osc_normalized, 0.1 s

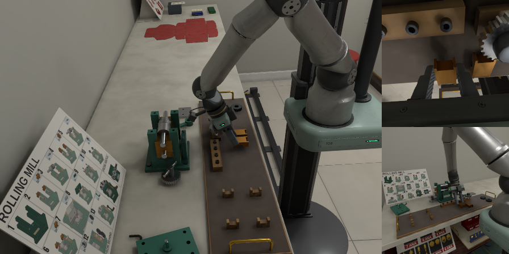R 75 -323 53, 0 42 -91, -100 0 0, 33. Base. Camera 973 -439 718, -83 -3 -56, 1 100 -7

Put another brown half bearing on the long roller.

[0.029, -0.083, 0.101, 0.000, 0.000, 0.000, 0.59, 0.000, 0.000, 0.000]
